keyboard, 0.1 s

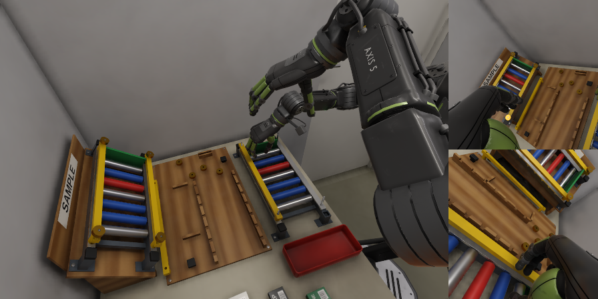R 93 673 670, -6 100 7, -96 -4 -27, 31, tips 15 24 124, 24 70 126, 7 70 125, -10 40 66, -21 39 60. L 107 322 452, 0 100 0, 95 0 -31, 96, tips 15 12 123, 21 -106 124, 4 -106 125, -13 -107 122, -28 -104 102. Base. Camera 782, -5 70 72, 100 6 0

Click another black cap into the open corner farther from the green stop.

R> a21 f1 w9 x1
